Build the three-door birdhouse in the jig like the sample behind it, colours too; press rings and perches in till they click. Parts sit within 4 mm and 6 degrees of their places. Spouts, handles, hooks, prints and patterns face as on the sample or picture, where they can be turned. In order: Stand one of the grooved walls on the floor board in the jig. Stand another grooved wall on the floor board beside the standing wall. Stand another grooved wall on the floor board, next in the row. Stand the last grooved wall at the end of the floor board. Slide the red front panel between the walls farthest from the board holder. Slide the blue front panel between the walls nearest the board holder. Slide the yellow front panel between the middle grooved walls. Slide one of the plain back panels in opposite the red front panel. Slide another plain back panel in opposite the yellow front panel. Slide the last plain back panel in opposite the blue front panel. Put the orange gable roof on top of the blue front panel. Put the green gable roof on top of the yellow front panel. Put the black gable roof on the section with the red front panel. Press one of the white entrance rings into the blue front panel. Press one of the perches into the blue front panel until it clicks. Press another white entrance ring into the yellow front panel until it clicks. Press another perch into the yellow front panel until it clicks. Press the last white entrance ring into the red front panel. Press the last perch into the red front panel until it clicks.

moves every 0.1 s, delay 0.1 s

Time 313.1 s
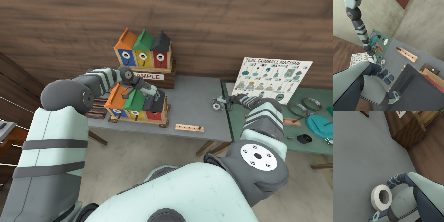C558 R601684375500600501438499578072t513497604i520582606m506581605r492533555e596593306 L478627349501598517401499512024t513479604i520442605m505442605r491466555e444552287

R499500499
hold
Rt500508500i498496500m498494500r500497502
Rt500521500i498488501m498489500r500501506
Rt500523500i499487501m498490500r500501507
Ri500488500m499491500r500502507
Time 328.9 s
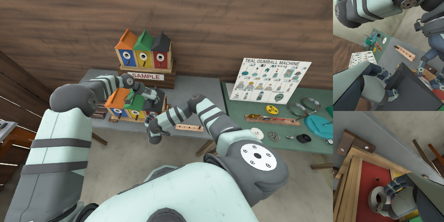C558 R478661341514503599436576506028t512519604i517561605m503558605r490554602e536602323 L478635350502598519401500511015t512474604i519447605m505446605r492466556e444557290

R504499516 Lt503494499
hold
R504500515m500500501 Lt504494499
R502500510t500501500m500500501 Li501505499
R501501504t500499500m500500501 Lt504495499
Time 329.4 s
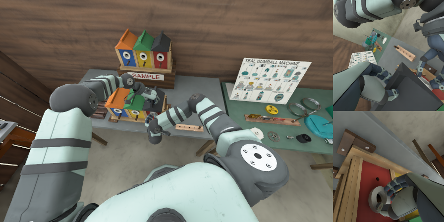C558 R478661340514503599436576507028t512519604i517561605m503558605r490554602e536603322 L478635350502598519401500511015t512474605i520447605m505446605r492466556e445557290

R500501499i500501500m500501500
R499501495t500498500i500502500
R499502495t500498500m500502500
R499502497t500495500i501505500m501506500r501483483 Lt502495499
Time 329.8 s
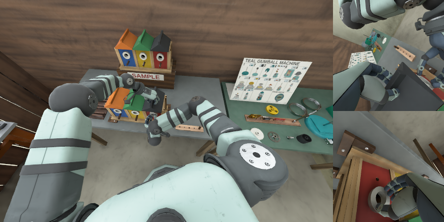C558 R478661338515502599436576508031t512518604i517563605m503560605r490554602e536606320 L478635349502598519401500511015t513475605i521447605m505446605r492466556e444556289

Rt500493501i502506500m501509501r502478470
Rm501507500r502484466 Lt502496499i499504499
Rm501504500r501495478
R500501499t501503500i501499500m501499500r500501482
